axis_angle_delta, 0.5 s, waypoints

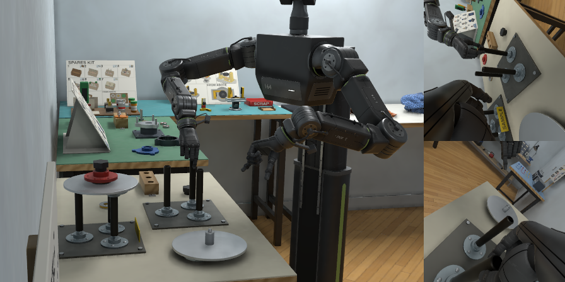R 463 -38 153, 0 0 -100, 42 91 0, 8, tips 14 24 105, 14 53 106, 5 37 59, -8 35 52, -18 34 47. L 481 285 202, 57 0 -82, 0 100 0, 61, tips 13 11 103, 13 -89 104, 5 -37 63, -8 -34 56, -18 -33 50. Base. Camera 1575 1510 649, -59 -78 -21, -80 60 2

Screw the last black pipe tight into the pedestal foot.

right position: 0.0 0.0 0.0; rotation: -0.64 0.26 -0.73 0.1; gripper: 1.3; thumb: -0.9 -0.3 -0.1; index: 0.8 0.2 -0.1; middle: 0.0 0.0 -0.1; ring: 0.0 0.0 0.0; little: 0.0 0.0 0.0
left position: 0.0 0.0 0.0; gripper: 6.1; thumb: 0.0 0.0 0.0; index: 0.0 0.0 0.0; middle: 0.0 0.0 0.0; ring: -0.1 0.0 0.0; little: 0.0 0.0 0.0
base: 0.0 0.0 0.0
